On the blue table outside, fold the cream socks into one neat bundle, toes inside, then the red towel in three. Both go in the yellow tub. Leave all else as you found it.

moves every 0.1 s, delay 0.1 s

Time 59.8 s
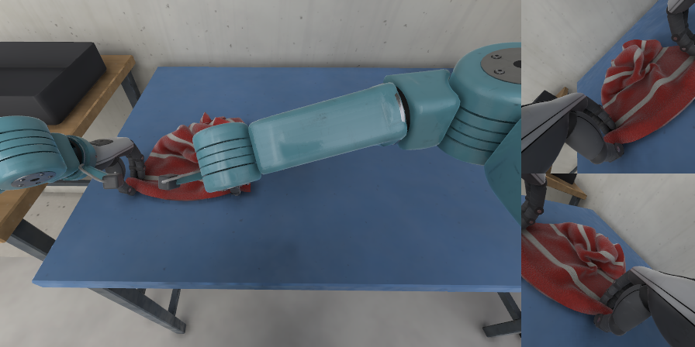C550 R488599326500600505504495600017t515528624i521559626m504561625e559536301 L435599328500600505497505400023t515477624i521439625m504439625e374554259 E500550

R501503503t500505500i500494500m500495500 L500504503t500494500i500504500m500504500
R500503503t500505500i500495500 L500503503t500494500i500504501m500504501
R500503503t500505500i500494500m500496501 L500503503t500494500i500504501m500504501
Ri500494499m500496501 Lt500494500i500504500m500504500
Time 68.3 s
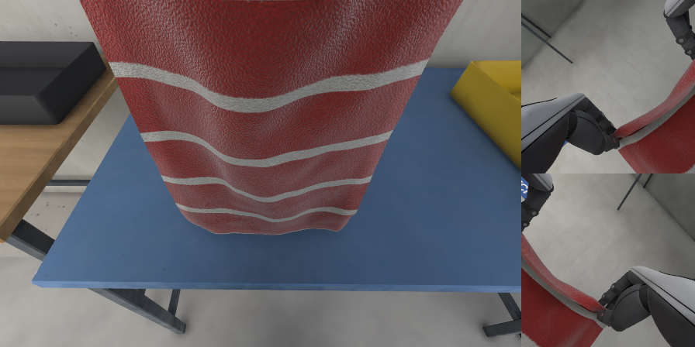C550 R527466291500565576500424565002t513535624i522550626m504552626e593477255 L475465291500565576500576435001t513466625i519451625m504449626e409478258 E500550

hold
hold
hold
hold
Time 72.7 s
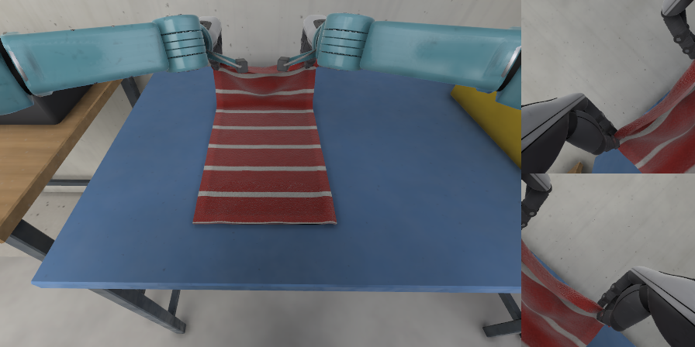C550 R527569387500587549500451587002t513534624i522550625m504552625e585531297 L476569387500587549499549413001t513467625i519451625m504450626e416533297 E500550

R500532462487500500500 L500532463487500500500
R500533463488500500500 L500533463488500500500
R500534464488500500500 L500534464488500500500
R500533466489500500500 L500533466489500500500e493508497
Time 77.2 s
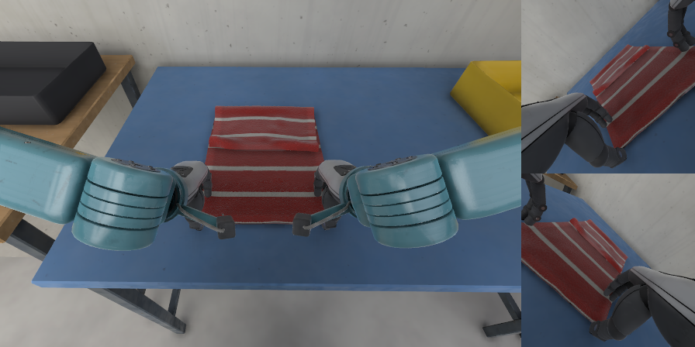C550 R528596307501600504500496600047t515516625i521578625m504578625e600535290 L474596307500600504500504400047t515484624i521422625m504423625e402538291 E500550

R500513500500499500500t500505500i500495500m500495500 L500513499t500495500i500505500m500505500
R500507501t500504500i500495500m500495500 L500507501t500496500i500504500m500505500
R500503503500500500500t500504500i500495500m500495500 L500504502t500496500i500504500m500505500
R500503504t500505500i500495500m500495500 L499504504i500504500m500505500
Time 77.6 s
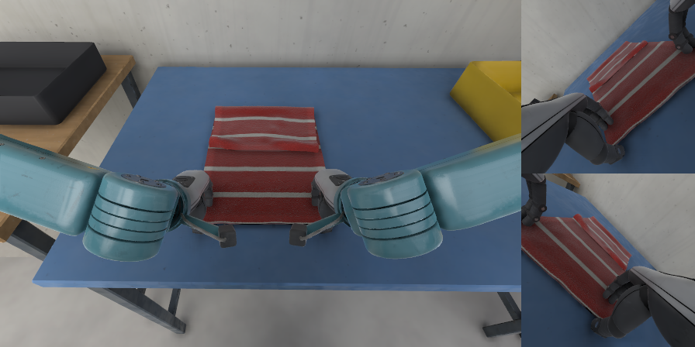C550 R528599308500600504500496600039t515519625i521572625m504572625e600537291 L474599307501600504500504400038t515481625i521427625m504428625e402539291 E500550

R500503504i500495500m500495500 L499504505t501495500i500504500m500505500
R501503504t500506499i500495500m500495500 L499504505t500494500i500504500m500505500
R501504505t500506499i500495500m500495500 L499504504i500503500m500504500
R500503505t500506500i500495500m500495500 L499505504t500494500i500503501m500504501
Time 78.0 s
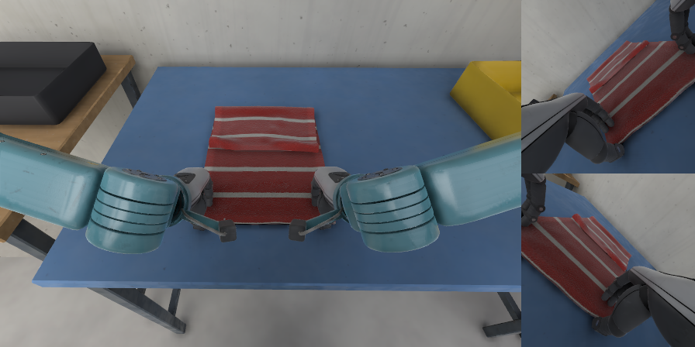C550 R528599309500600504500496600028t515522624i521566625m504565625e600537290 L474598309501600504500504400030t515478625i521433625m504434625e402539291 E500550

R500503504i500495500m500496500 L499505505t500493500i500503501m500504501
R500503504t500504500i500495500m500496500 L499505505i500503500m500504500
R501503504t500506499i500495500m500496500 L499505504t500492499i500505500m500505500
R501503504t500507499i500495500m500496500 L499505504t500492499i500504500m500505500
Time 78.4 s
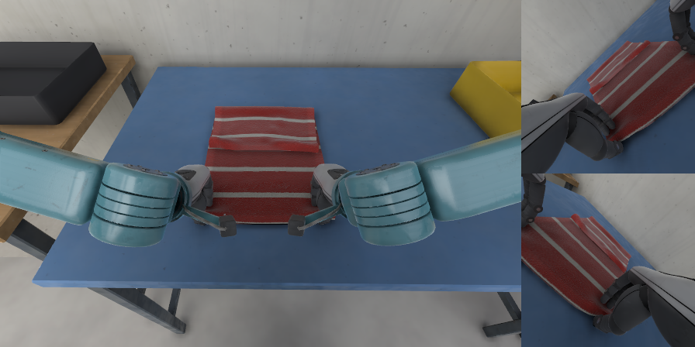C550 R528599310500600504500496600021t515525625i521561625m504561625e600537291 L474598310501600504500504400021t515475625i521437625m504439625e402539291 E500550

R500503504t500506500i500495500m500496501 L499505505i500504500
Rt500504500i500496500m500497501 Lt500495500i500504501m500504501
Rt500504500i500496500m500497501 Lt500495500i500503501m500503501
Rt500505500i500495500m500496500 Lt500495500i500503501m500503501
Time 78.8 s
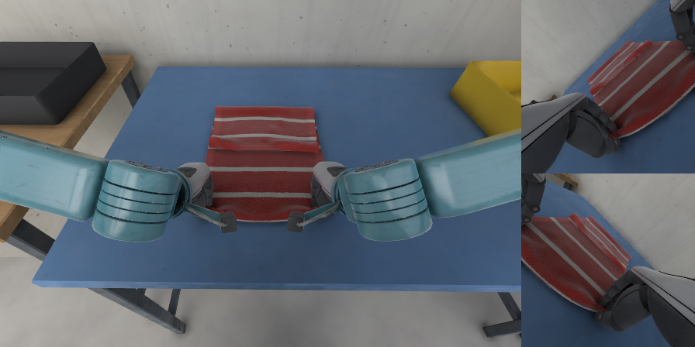C550 R528599312500600505500495600009t515531624i521555625m504555625e600537290 L474598312501600504501504400007t515467625i521444625m504446625e401539291 E500550

Rt500505500i500495500m500495500 Lt500494500i500505500m500504500
Rt500506500i500495499m500495500 Lt500493500i500506500m500505500
Rt500507500i500494499m500495500 Lt500492499i500507499m500505500
Rt500503499i500496499m500499500 Lt501493498i500504499m500502499
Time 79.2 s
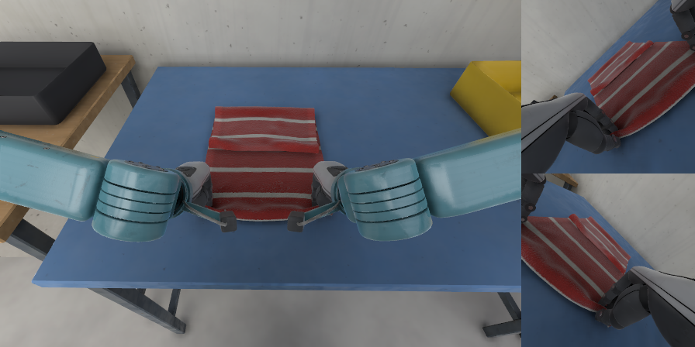C550 R528599312500600505500495600004t515533625i521551626m504552626e600537290 L474598312501600505501505400003t515466626i521448626m504448626e401539291 E500550

Rt500508498i500495499m500497499 Lt501488496i500507497m500504498
R501504500t501513496i499492497m500495498 Lt502483495i499509497m500505498
Rt501516495i499490496m501494497 Lt502482495i499509497m500506498
L500505499
hold
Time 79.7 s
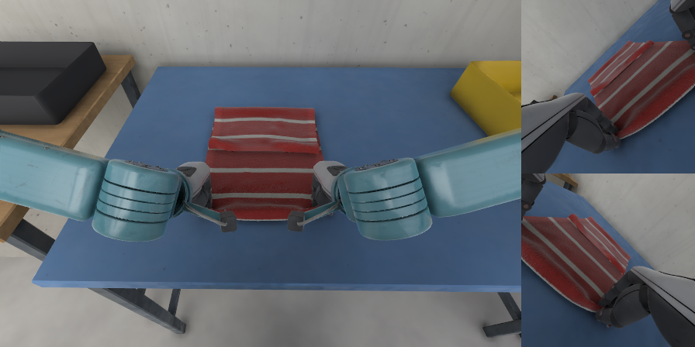C550 R528599312500600505500495600001t515534625i522550625m504550625e600537290 L474598312501600504501504400001t514466626i521450625m504449626e402539291 E500550

R500498501 L500499501
R500487506 L500488506499501501500
R499474512 L501474512e500481499
R499464515500501500500 L502464515e500475498
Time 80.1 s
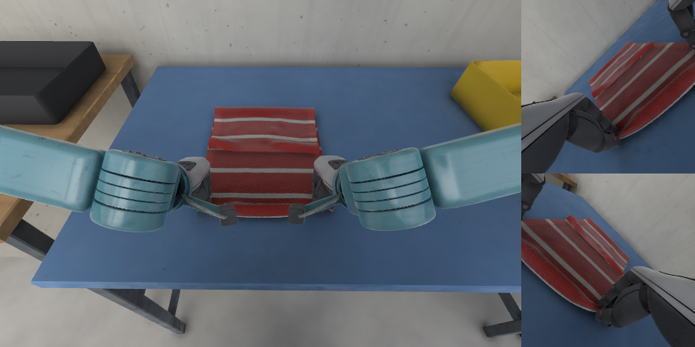C550 R528593314500600504500496600001t515534625i522550625m505550625e600533289 L474593314500600504500504400000t515465626i521450626m504450626e401535290 E500550

R499462518 L501462518501501500500e499475496
R499464522 L501463522
R500468526501500500500 L501466526501501500500
R500472530503500501500 L501472531502501500500
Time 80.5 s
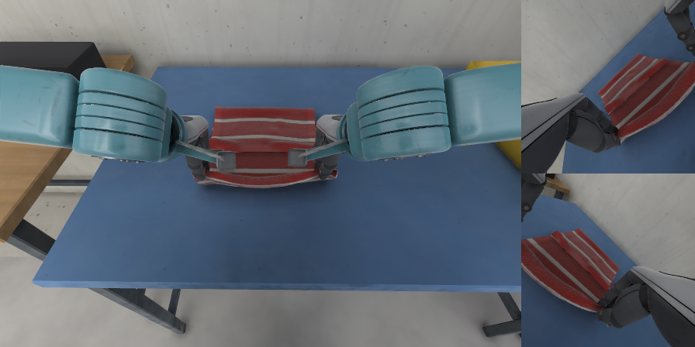C550 R528578323501600504501496600001t515534625i522550625m505550625e600525288 L475578323500600505498505400000t515465626i521450626m504450626e401526289 E500550

R500476534503500501500 L500477535503500500500
R500481536503500500500e495491501 L501480537503500500500
R500485539503500500500 L501484540503500500500
R501490540503500500500 L500489541503500500500
